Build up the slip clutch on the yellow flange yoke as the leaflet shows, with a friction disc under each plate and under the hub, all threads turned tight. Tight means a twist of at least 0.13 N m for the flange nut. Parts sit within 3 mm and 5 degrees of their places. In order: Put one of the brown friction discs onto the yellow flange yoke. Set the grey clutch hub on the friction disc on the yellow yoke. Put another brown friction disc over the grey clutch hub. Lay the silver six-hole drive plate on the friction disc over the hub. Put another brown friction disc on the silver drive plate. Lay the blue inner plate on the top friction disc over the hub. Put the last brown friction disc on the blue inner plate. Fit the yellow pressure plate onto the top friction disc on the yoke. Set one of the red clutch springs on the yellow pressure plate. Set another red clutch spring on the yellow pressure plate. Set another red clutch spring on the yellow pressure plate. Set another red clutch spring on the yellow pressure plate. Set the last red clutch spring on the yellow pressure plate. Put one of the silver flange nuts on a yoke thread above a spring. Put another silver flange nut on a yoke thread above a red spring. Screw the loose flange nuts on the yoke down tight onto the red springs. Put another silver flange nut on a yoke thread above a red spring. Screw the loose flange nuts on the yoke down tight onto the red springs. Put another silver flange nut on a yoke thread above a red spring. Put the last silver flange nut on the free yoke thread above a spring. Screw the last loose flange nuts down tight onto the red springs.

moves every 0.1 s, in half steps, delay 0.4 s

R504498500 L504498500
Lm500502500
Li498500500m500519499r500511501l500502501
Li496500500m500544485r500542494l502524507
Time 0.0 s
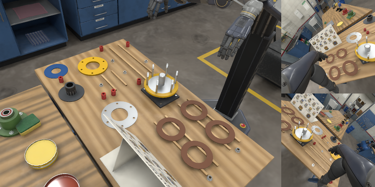C544 R533645563500600500434500425096t515488623i521606624m504606625r487607622l472604602e573645636 L597633459500600500566500575096t515512623i521394624m504394625r487393622l472396602e681613449

Li495500500m501554462r502563467l506554496
Lm502539457r503549448l507560468
Li498500500m502516470r502521458l505536455
Lm501504488l501510466
Lm500501494l500499485
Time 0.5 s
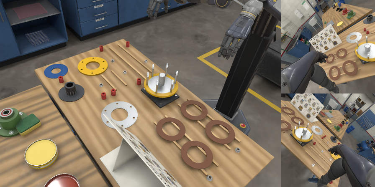C544 R533645563500600500434500425096t515488623i521606624m504606625r487607622l472604602e573645636 L598632459500600500566500575096t515512623i520394624m504408625r487402622l472398604e681613449

Lm500500496r500500498
Rm500498500 Lr500500498l500499497
Ri498500500m500481499r500489501l500498501 Lr500500498
Ri496500500m500456485r500458494l502476507 Lr500500498
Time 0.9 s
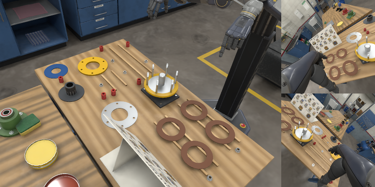C544 R533645563500600500434500425096t515488623i521606624m504606625r487607622l472604602e573645636 L598632459500600500566500575072t515512623i516395624m506456579r490460572l479462569e681613449

Ri495500500m502446462r502437467l506446496 Ll501500500
Rm502461457r503451448l507440468
Ri498500500m502484470r502479458l505464455 Lr500499499
Rl501490466
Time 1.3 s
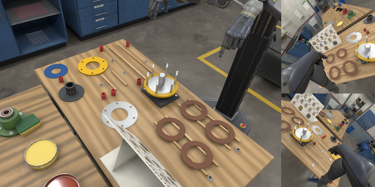C544 R533645563500600500434500425096t515488623i521606624m504600625r487604622l472604603e573645636 L598632459500600500566500575072t515512623i515394624m506456575r490461568l478461560e681613449

Rm500499494
Rt500501500i500499500m500500496r500501495l500501494 Lt500499500i500501500
R508500497t500509501i500491501 L506502504t500491502i500509502
R517502491498500498500t500514501i500488501 L510506505502500502500t500487501i500512501
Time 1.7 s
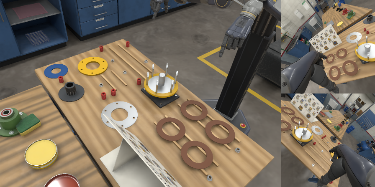C544 R533645563500600500434500425071t515488623i516604624m506544581r490539574l479538576e573645636 L598632459500600500566500575072t515512623i515394624m506456575r490460567l479461560e681613449

R535506478496500496500t500515501i500485501 L521514509502500506500t500486501i500515501
R552512463494500496500t500513500i500486500 L531522514505500508500t500489500i500512500
R565516452494498494500t500513500i500487500 L537528520507502508500t500489500i500512500
R573518447492498493500t500513500i500488500e493514484 L541532521507502510500t500488500i500512500
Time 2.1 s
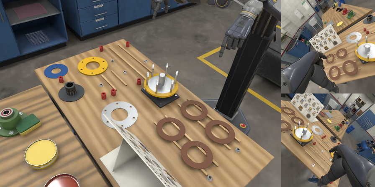C544 R533645562500600500434500425066t515491624i515601625m506544575r490540567l478539560e573645636 L598633460500600500566500575067t515509624i515398625m506456575r490460567l479461560e681614449

R577520445491498491500t500512500i500488500e491514483 L544534523507500510500t500489500i500512500
R578522443491498491500t500510500i500488500e486516477 L544534525509500509500t500490500i500512500
R578522443491500491500t500509500i500488500e484514473 L544534525509502509500t500491500i500512500
R577520443489500491500t500509500i500490500e484514469 L544534523509502509500t500491500i500511500
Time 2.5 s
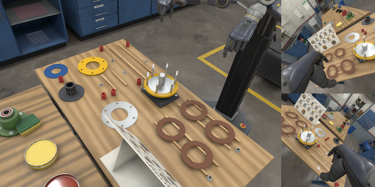C544 R543648555503600496434499425039t515509624i515583625m506544575r490540566l478539560e572648633 L603637463495600503567501575042t515493625i515416625m506456575r490460567l479461560e686619446

R577520445489498491500t500509500i500495500 L544534523507502510500t500490500i500506500
R577520445492498493500t500504499i500495499 L544536525507502510500t500495499i500506499r500500499
R578520443492498493500t501515495i502483494m500500497r500500498l501500498 L544536525509502509500t501483495i502518494m500500497r500500497l500500498e550542503
R577522443491498491500t500503499i500496499m500500499r500500499l501500500 L544536523509502509500t500498499i500503499m500500499r500500499l500501500e553544507
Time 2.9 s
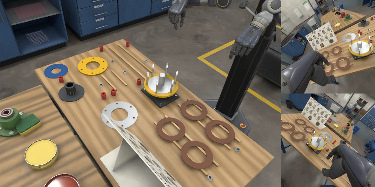C544 R560653542510599489435499424018t515523624i516568625m506544574r490540566l478539560e570651629 L612645468488599509567502574021t515480625i515431626m506456575r490460567l479461560e695628444

R577522445491498491500t501510497i502492497m500500498r500500498l500500498 L542534523507502510500t500490497i501508497m500500499r500500499l500500499
R577520445489500491500t499494502i498510503m500500502r500500501l500500501e478504435 L542534525507502510500t499504502i498490503m500500502r500500501l500500501
R573520447492500493500t500500501i500501501m500500501r500500501l500501500e480504431 L540534524508502507500t500499500i500499500m500500501l500499500
R567518454492498493500t499494503i498508503l500500501e486506435 L537530522507500508500t500505502i499492502r500500501l500500501
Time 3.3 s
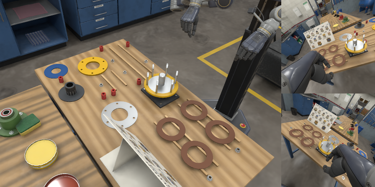C544 R577657529516597483436497424001t515533623i516556624m506544574r490540566l479539559e565653619 L621653474480597515568503573003t515468623i516444624m506456574r490460565l479461559e706638443

R552514465494498494500 L529522518504500506500
R533508478496500496500t500497501 L519514513504502504500
R517504489 L508508507
hold
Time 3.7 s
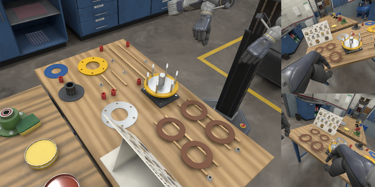C544 R594662516523594477436497423000t515535623i516557624m506544574r490540566l479539559e560654605 L629661479473594520569504573000t515465623i516443624m506456574r490460565l479461559e718650447

hold
L502498502
hold
hold
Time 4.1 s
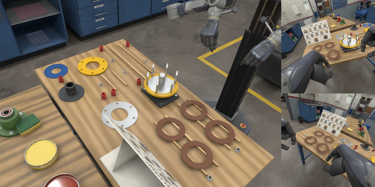C544 R602665510526593474436496423005t515532625i515561626m506544574r490540566l478539559e559655596 L633665482470593523569504572005t515468624i516439625m506456574r490460566l478461560e724656450

R502498502 L504498502
hold
hold
L502500500
R499500492 L499502490
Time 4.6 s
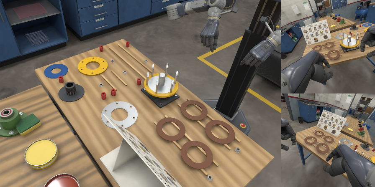C544 R602665510526593474436496423005t515532625i515561626m506544574r490540566l478539559e559655596 L633665482470593523569504572005t515468624i516439625m506456574r490460566l478461560e724656450

R498504476500502500500 L494506474
R495510450500504500500 L487512451500504502500
R491514428500506500500 L481520429500506502500e531518520
R490516414500506500500 L478524413500506500500e525512514
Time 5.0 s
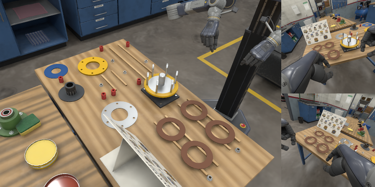C544 R602665510526593474436496423005t515532625i515561626m506544574r490540566l478539559e559655596 L634665482471593523569504572005t515468624i516439625m506456574r490460566l478461560e724656450

R490518408500506500500 L476524405500506500500e513510509
R490518406498508500500 L476524403498506502500e504508506
R490518406498508500500 L476524405498506502500
R488518407498508500500e516494431 L476526407500506500500
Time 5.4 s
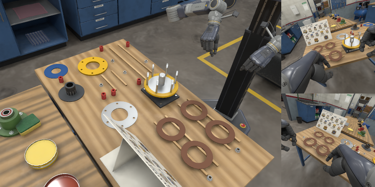C544 R600667499526593473434496425005t515532625i515561626m506544574r490540566l478539559e558655587 L631667472471593524571504571005t515468624i516439625m506456574r490460566l478461560e729659453

R488522409498508500500e516492437 L476528407500506500500
R488536415498508500500e520500445 L480538409498506502500
R489550423498506502500 L483548415498506502500
R490564431498506502500 L487558421498504500500
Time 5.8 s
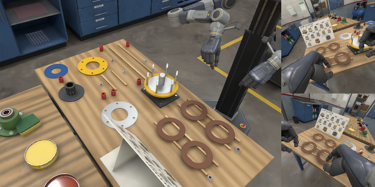C544 R598671478525593472431497428005t515532625i515561626m506544574r490540566l478539559e560654571 L625673450472593526574504567005t515468624i516439625m506456574r490460566l478461560e731661454

R490572437498506500500 L489564425498504500500
R490576439498506500500e530522464 L489566427498506500500
R488576439498506500500e531516460 L491566426
R488572443e534516462 L492562430498504502500
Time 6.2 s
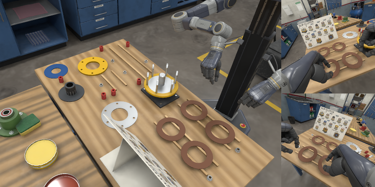C544 R595679458523593471427497432005t515532625i515561626m506544574r490540566l478539559e564654558 L620682429473592527578504563005t515468624i516439625m506456574r490460566l478461560e726662453

R491562448498504500500e534514464 L492554438498504502500
R494544464498504500500 L495540458498502500500
R497526480 L496522476
R498510494 L499508492
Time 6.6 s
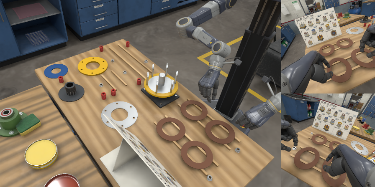C544 R593696444522593470424496435005t515532625i515561626m506544574r490540566l478539559e571658550 L618697412475593528580504560005t515468624i516439625m506456574r490460566l478461560e718664453

L500500500
L500498504500500500500
hold
Ll502504500
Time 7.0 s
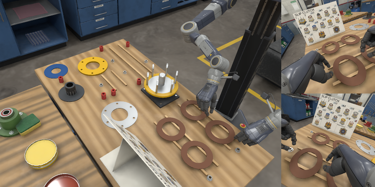C544 R591706434521593469423496436005t515532625i515561626m506544574r490540566l478539559e576660544 L617707401475592529581504558005t515468624i516439625m506456574r490460566l478461560e710664452

hold
hold
Ll501502500
hold
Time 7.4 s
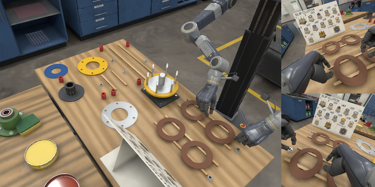C544 R591707434521593469423496436005t515532625i515561626m506544574r490540566l478539559e577661544 L617707401474592528581505558005t515468624i516439625m506456574r490460566l479461560e710664452

hold
Ll501500500
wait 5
L498496504
hold
hold
hold
Rl502496500
hold
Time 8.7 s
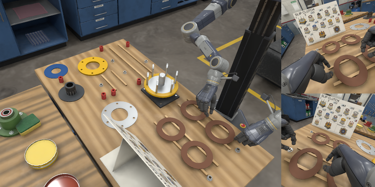C544 R591707434521593469423496436005t515532625i515561626m506544574r490540566l478539559e577661544 L616707401474592528581505558005t515468624i516439625m506456574r490460566l481466560e710664452

Rl502497501
hold
Rl501499501
hold
hold
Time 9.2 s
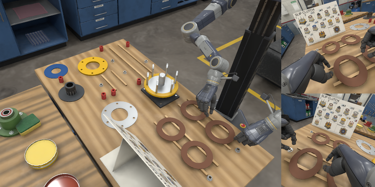C544 R591707434521593469423496436005t515532625i515561626m506544574r490540566l480536560e577661544 L616707401474592528581505558005t515468624i516439625m506456574r490460566l481466560e710664452

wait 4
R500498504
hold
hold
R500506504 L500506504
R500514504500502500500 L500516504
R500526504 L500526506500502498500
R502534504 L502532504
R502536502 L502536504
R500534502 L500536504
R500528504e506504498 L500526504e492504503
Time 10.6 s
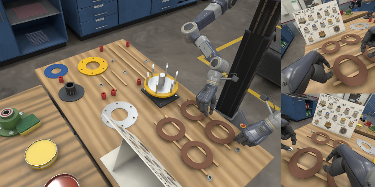C544 R591708435521593469423496437005t515532625i515561626m506544574r490540566l480534561e577661544 L616709401474592528581504558005t515468624i516439625m506456574r490460566l481466560e710665452

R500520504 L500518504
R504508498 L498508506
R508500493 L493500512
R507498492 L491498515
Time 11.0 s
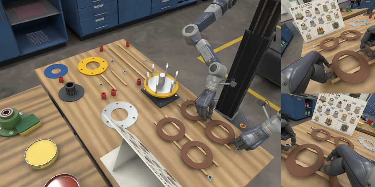C544 R591715435521593469422496437005t515532625i515561626m506544574r490540566l480534561e579665544 L617716401476593529582504557005t515468624i516439625m506456574r490460566l481466560e708668454

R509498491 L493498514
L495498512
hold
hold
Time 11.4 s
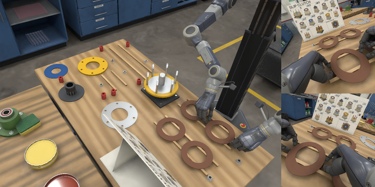C544 R592719434521593469422496437005t515532625i515561626m506544574r490540566l480534561e580665543 L616719402475593529582504557005t515468624i516439625m506456574r490460566l481466560e707668454

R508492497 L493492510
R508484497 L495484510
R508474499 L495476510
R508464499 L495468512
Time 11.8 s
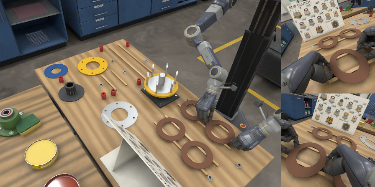C544 R592719433520593469422496438005t514532625i515561626m506544574r490540566l480534561e581665542 L615719403476593528581504558006t514468624i515439625m506456574r490460566l481466560e708669455

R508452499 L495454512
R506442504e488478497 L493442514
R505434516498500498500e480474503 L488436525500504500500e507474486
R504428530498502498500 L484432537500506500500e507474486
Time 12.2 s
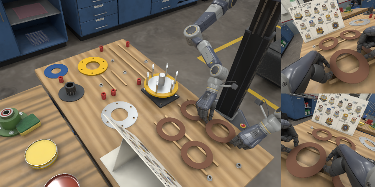C544 R592717433520593469422496438005t514532625i515561626m506544574r490540566l480534561e581664542 L615717403475593528581504558006t514468624i515439625m506456574r490460566l481466560e708668454

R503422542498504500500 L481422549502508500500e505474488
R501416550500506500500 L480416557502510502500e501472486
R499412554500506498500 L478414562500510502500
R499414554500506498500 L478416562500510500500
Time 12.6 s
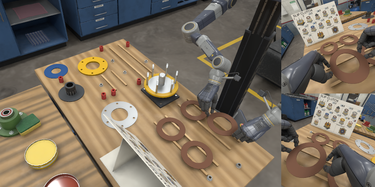C544 R592706434520593469421496438005t514532625i515561626m506544574r490540566l480534561e577660543 L615706404476593528582504558006t514468624i515439625m506456574r490460566l481466560e711664452

R499420548500504500500 L480422557502510500500
R501432542500504500500e481472513 L481432551502510500500
R504450530e487478509 L485450541
R505468518498500498500e492486505 L490468529
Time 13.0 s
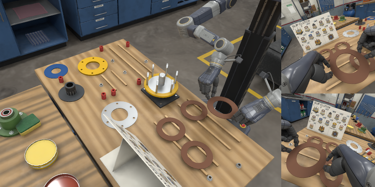C544 R590686446518593467418496443005t514532625i515562626m506544574r490540566l480534561e570655548 L611686415477593529585505553006t514468624i515439625m506456574r490460566l481466560e713658449

R507484508 L493484520502504502500
R506492502
hold
hold
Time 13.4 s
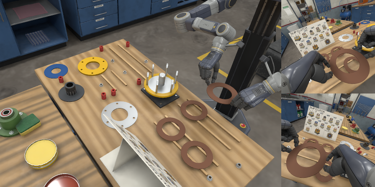C544 R589674454516593467416496446005t514532625i515562626m506544574r490540566l480534561e566650552 L609675422479593530587504549006t514468624i515439625m506456574r490460566l481466560e712653447

B501500499
B506496492
B517490478
B528482463
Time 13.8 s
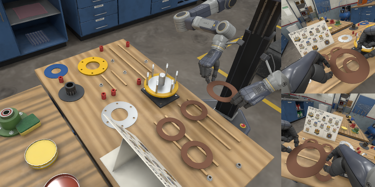C544 R589673455517593466415496447005t514532625i515562626m506544574r490540566l480534561e565650552 L609673423479593530587504549006t514468624i515439625m506456574r490460566l481466560e712652447

B536476452
B542472445
B543472442
B541473445
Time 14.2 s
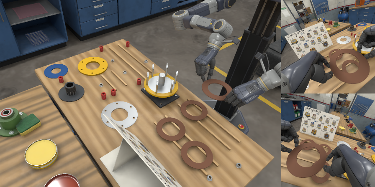C544 R581672458514593466413495450005t514532625i515562626m506544574r490540566l480534561e561650555 L599672425479593531589505545006t514468624i515439625m506456574r490460566l481466560e705652445

B535477453
B527483464
B516490477
hold
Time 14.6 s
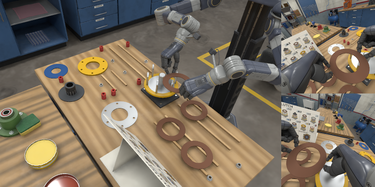C544 R544673469510593464407496464005t514532625i515562626m506544574r490540566l480534561e540650570 L557674434485593534595504531006t514468624i515439625m506456574r490460566l481466560e663652438

hold
hold
hold
hold
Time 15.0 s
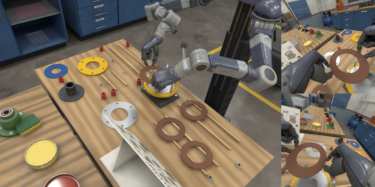C544 R518673483506593463403496475005t514532625i515562626m506544574r490540566l480534561e527650582 L527673447490593535598504519006t514468624i515439625m506456574r490460566l481466560e635652437

hold
hold
hold
hold
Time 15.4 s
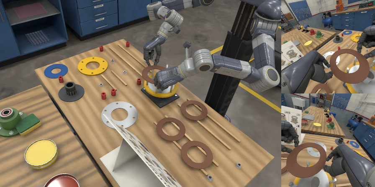C544 R521672482505593463403496475005t514532625i515562626m506544574r490540566l480534561e528650582 L530673446489593535598504520006t514468624i515439625m506456574r490460566l481466560e635652437

hold
R512498503500500500500 L503498522500504500500
R519500517500502500500 L508500534500506500500
R532502536498504500500 L517502551502508500500
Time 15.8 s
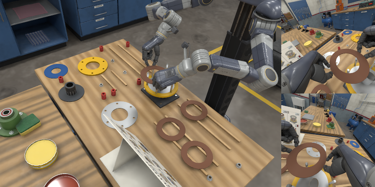C544 R520673482506593463403496475005t514532625i515562626m506544574r490540566l480534561e527650582 L529673446489593535598504520006t514468624i515439625m506456574r490460566l481466560e635652437

R545504551498506500500 L526502566502510500500
R550504559498508500500e502516528 L533504572502512500500
R548504557498508500500e502512526 L533506570500512500500
R537510542e503512518 L522510555500510500500
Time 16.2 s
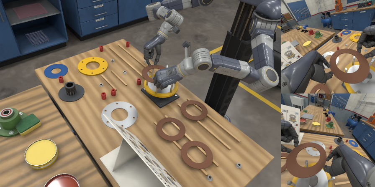C544 R522673485505593464403496477005t514532625i515562626m506544574r490540566l480534561e527650583 L531673449490593535598504518006t514468624i515439625m506456574r490460566l481466560e635653437

R523516523500502498500 L512514537502508500500
R512518507 L506518524
R506516500 L503518516
R506508498
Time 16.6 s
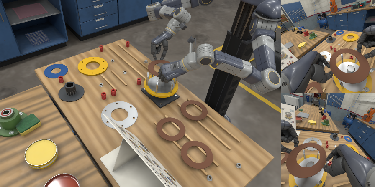C544 R532674498502593462401495484005t514532625i515562626m506544574r490540566l480534561e528654589 L537674461492593536599504511006t514468624i515439625m506456574r490460566l481466560e640656437

hold
hold
L501500512
hold
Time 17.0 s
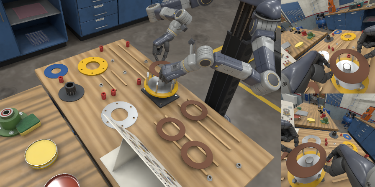C544 R533678500502593463401496485005t514532625i515562626m506544574r490540566l480534561e529656592 L538678463493593536599504510006t514468624i515439625m506456574r490460566l481466560e641659438

hold
R504504496 L501504512
R504510496498498498500 L501512512502502498500
R504514496 L501516512
R504516496500498498500 L501516514e498502502
R504518496 L501518514
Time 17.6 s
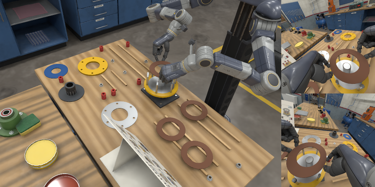C544 R533678501502593463401496485005t514532625i515562626m506544574r490540566l480534561e529657592 L538678463493593536599504510006t514468624i515439625m506456574r490460566l481466560e641660438

R506518496 L501520512
R506522496 L501522512
R504524496e504510506 L501524514
R504532496e505512508 L501534514
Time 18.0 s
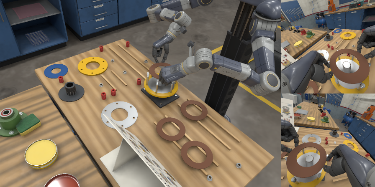C544 R533681501503593463401498485005t514532625i515562626m506544574r490540566l480534561e529658592 L538681463494593537599503510006t514468624i515439625m506456574r490460566l481466560e641661439

R504540496e508518507 L501542514
R506544496e510520507 L501546514
R506542496e510518507 L501544512
R506536496e508516505 L501538514
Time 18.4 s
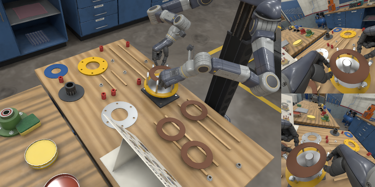C544 R533686500503593464401498485005t514532625i515562626m506544574r490540566l480534561e530661594 L538686463494593537599503510006t514468624i515439625m506456574r490460566l481466560e642663440

R504526496 L501528514
R504514496 L501514514
L501504512
R506498496
